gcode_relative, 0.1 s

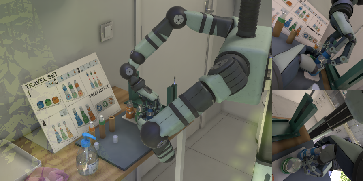R 403 10 99, 0 0 -100, -100 -9 0, 31, tips 12 18 104, 20 62 106, 6 61 105, -8 34 55. L 406 15 69, 4 -100 -6, -100 -4 1, 24, tips 12 -21 104, 21 -58 105, 6 -58 104, -8 -36 47. Base. Camera -63 1332 953, 33 -81 -48, -93 -37 0

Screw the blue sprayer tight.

T1 G91 G1 X-0.1 Y0.7 Z0.7 A0.0 B0.0 C-0.5 S25.8
T1 M100 (thumb) 0.2 2.5 1.0
T1 M100 (index) 0.0 -3.5 0.0
T1 M100 (middle) 0.0 -3.0 0.0
T2 G91 G1 X0.0 Y0.0 Z0.0 A0.0 B0.0 C0.0 S9.1
